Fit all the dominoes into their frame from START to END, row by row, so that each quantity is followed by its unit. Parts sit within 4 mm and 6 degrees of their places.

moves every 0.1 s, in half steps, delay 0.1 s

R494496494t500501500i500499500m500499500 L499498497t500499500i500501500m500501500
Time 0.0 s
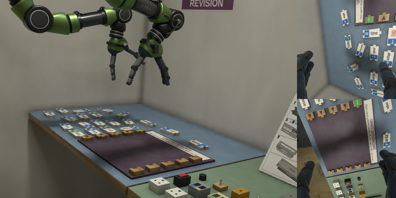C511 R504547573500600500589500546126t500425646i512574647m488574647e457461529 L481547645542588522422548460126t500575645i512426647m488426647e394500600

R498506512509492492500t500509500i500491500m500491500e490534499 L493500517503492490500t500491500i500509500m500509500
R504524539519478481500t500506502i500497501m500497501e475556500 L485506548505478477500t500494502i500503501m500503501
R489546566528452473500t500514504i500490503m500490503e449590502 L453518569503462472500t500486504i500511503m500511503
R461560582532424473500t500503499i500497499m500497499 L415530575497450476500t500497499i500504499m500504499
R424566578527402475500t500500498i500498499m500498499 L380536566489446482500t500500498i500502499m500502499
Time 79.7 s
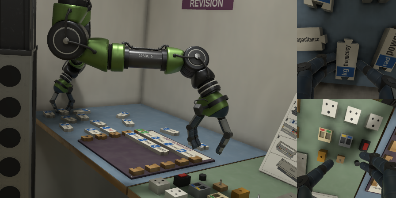C511 R549577493499600500417500556052t500465646i512534647m488534647e449512494 L400608688500600500420500440037t500527645i512472646m488473646e429509626

L551430466t500481494i500516496m500517496
L589436438t500483495i500515496m500516496
L620458415502500501500t500484495m500515496
L632476404504500499500t500485495i500513497m500514496
L636490399507502498500t500485496
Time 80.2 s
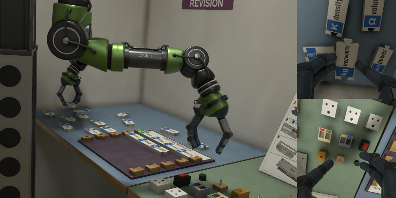C511 R549577493500600500417500556052t500465646i512534647m488534647e449512494 L413596680499600500420500440034t500525644i512473646m488473646e433512610

L635496394509502497500t500486496i500512497m500513497
L632500391511502493500
L628500390509500490500t500486496m500512497
L625500387506500489500t500487496i500511497
L624500384502500488500
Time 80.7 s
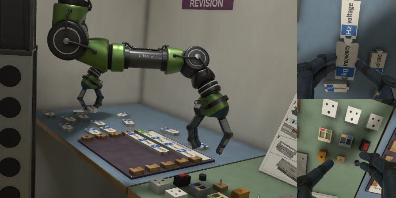C511 R549577493499600500417500556052t500465646i512534647m488534647e449512494 L442595659501600508420505441035t500525644i512473646m488473646e429511588

L622500384497502489500
L618500381495502490500i500511498
L617500380492502491500
L614500375490500491500
L613500373490500493500
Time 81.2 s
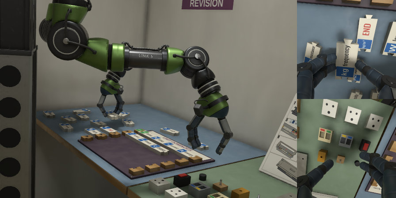C511 R549577493499600500417500556052t500465646i512534647m488534647e449512494 L468595635507599508420510441035t500525644i512473646m488473646e416509588

L611500370489500494500
L610500369490502499500t500488497i500510497m500511497
L606500366489502501500
L605500364491502503500
L601498362492500506500
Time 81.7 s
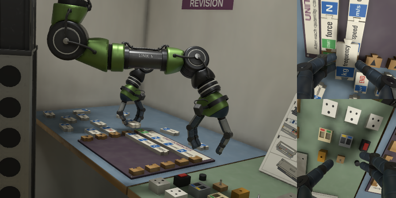C511 R549577493499600500417500556052t500465646i512534647m488534647e449512494 L492595608508600503419509441035t500525645i512473646m488473646e421511600

L600498360495500509500
L597498357497500510500
L595498354497500510500
L592498353498500508500
L587502354
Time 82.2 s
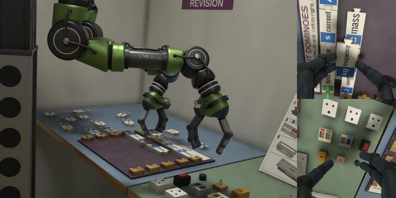C511 R549577493499600500417500556052t500465646i512534647m488534647e449512494 L513596578502600501419503442035t500525645i512473646m488473646e446511601

L579510360
L558526391497500501500
L538536428
L517528466
L506514487
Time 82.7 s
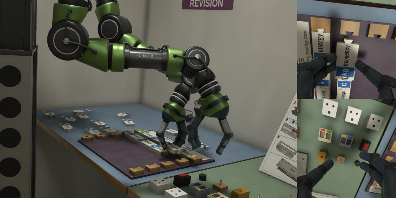C511 R549577492499600500417500556052t500465646i512534647m488534647e449512494 L529600553499600501419500442035t500525645i512473646m488473646e471503589

hold
hold
hold
hold
L498502499500502500500
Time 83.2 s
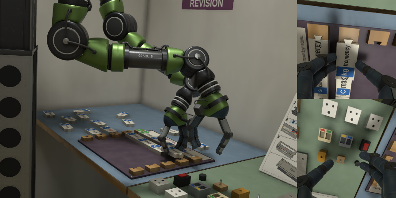C511 R549577492499600500417500556052t500465646i512534647m488534647e449512494 L530601551500600500419500442035t500525645i512473646m488473646e475501587

L498504499
L497506501
L497508501
L497512501
L497516501t500491498i500507499m500508498
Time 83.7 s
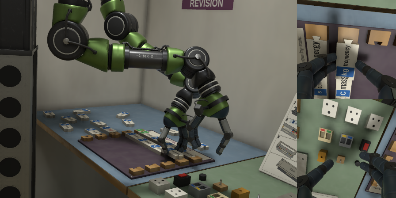C511 R549577492499600500417499556052t500465646i512534647m488534647e449512494 L530603551500600500418500442035t500525645i512473646m488473646e476501587

L497518501t500497499i500502500m500503499
L497516501t500501500i500499500m500499500
L497512501t500502500i500498500m500498500
Lm500498500
hold
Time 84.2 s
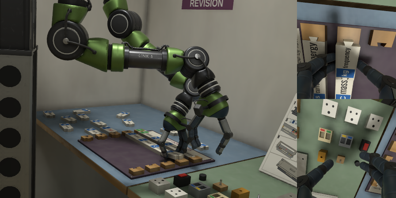C511 R549577492499600500417500556052t500465646i512534647m488534647e449512494 L530606551500600500418500442038t500527645i512472646m488472646e479499585

hold
hold
hold
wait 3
L497496503493500496500t500502500i500498500m500499500
L494490504489498490500
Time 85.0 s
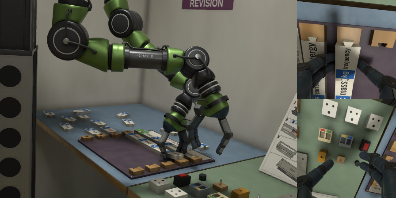C511 R549577492499600500417499556052t500465646i512534647m488534647e449512494 L530606551500600500418500442040t500528645i512471646m488471646e480498585

L494488506483498488500i500499500
L494486504482498486500t500502500m500499500
L496490505
Li500499500
hold
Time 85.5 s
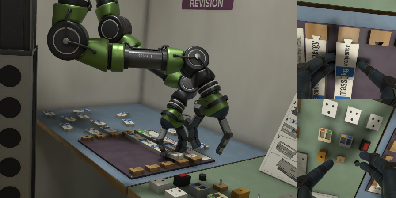C511 R549577492499600500417500556052t500465646i512534647m488534647e449512494 L529604551507599490419500442044t500531645i512470646m488470646e469504591

Lt500497501i500504501m500503501
Lt500496501m500504501
Li500505500m500505500
Lt500497499m500503499
Lt500491497i500507498m500507498
